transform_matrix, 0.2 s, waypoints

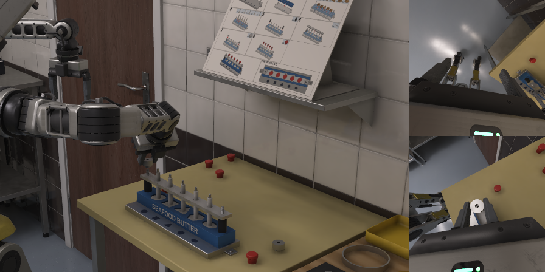R 288 -380 142, 41 49 -77, 77 -64 0, 29. L 401 -48 248, 0 0 -100, 0 -100 0, 110. Base. Camera -1106 -1205 757, 86 40 -32, 43 -90 0
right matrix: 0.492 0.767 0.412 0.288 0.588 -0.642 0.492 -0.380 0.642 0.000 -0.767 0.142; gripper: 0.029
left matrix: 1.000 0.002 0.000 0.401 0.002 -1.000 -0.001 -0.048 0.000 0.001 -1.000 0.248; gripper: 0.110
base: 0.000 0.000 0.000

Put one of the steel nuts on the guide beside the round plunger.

right matrix: 0.493 0.767 0.412 0.288 0.588 -0.642 0.492 -0.381 0.641 0.000 -0.767 0.140; gripper: 0.000
left matrix: 1.000 0.002 0.001 0.401 0.002 -1.000 -0.001 -0.048 0.001 0.001 -1.000 0.248
